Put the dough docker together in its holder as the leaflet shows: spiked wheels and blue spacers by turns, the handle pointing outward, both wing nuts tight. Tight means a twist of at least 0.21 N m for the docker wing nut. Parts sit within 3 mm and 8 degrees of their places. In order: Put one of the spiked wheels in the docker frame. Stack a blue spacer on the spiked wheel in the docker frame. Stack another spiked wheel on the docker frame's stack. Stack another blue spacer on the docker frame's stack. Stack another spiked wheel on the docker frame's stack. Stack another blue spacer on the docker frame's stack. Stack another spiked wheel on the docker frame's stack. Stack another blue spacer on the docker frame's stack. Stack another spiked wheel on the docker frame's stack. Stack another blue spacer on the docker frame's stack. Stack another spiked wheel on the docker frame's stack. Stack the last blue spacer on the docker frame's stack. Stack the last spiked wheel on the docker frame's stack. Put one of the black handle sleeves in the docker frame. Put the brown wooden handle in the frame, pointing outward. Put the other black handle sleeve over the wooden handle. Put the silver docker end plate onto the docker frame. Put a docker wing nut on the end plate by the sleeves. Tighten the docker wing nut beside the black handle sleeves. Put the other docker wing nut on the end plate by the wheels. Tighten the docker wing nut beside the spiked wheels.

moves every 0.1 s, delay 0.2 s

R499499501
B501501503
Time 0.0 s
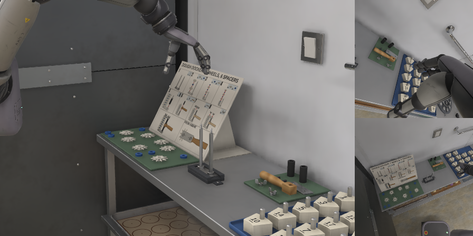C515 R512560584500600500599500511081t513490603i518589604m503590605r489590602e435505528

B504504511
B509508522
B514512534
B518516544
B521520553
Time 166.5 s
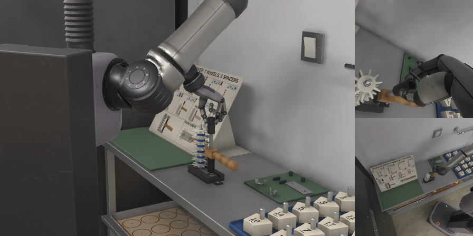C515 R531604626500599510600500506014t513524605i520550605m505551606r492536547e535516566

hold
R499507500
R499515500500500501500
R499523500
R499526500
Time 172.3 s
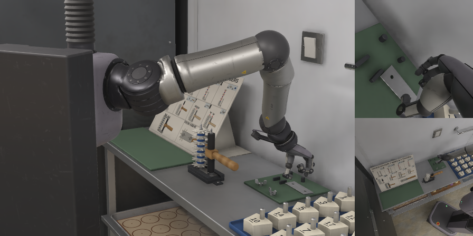C515 R592641603503600492591501542027t513512591i513566591m505536562r492534556e556543545

hold
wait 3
R498506501500501500500
R497512501500502500500
R497517501
R497516501
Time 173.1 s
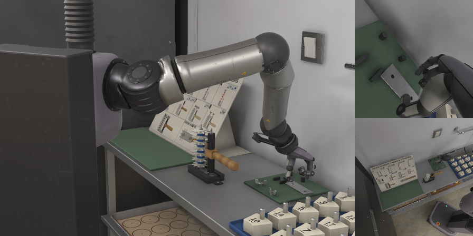C515 R592643603503600492591500542027t513512590i513567592m505537563r492534556e557543546

R498512500
hold
hold
hold
R499500500500501500500
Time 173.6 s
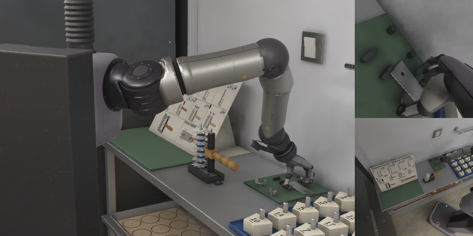C515 R592648603503600492591500540027t513512590i513566591m505537563r492534556e557547549

hold
hold
R499499500t501504500i501495500
R499498500
Rt501504500
Rt500503500i500495500
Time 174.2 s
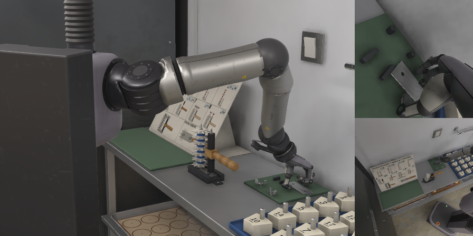C515 R592648603503600492592500540026t513512590i513566591m505537563r492534556e557547549

Ri500495500
Rt500501500i500495500
Rt500497500i500499500
Rt500501499i500497499m500500499r500500499
Rt500503499i500496498m500500498r500500498
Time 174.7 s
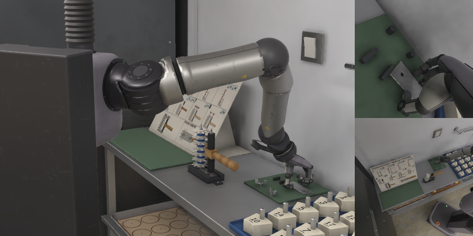C515 R591648603503600492592500540018t514517590i514558591m505537563r492534556e557547549

Rt501505499m500500497r500500497
Ri501495499
Rt500502499i500497499m500500499r500500499
Rt500499500i500499500m500500501r500500501
Rt499497500i500501500m500500502r500500502
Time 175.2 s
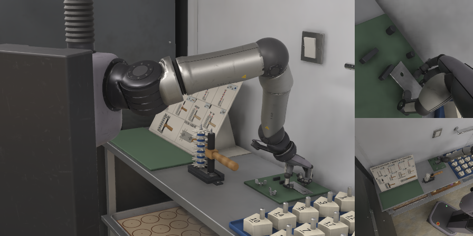C515 R591648603503600492592500540017t514518591i514558592m505537560r492534553e557547549

Rt499496500i500502499
Rt499495500i499504500
Rt498495500i499508500
Rt500498500
Rm500500501
Rr500500501
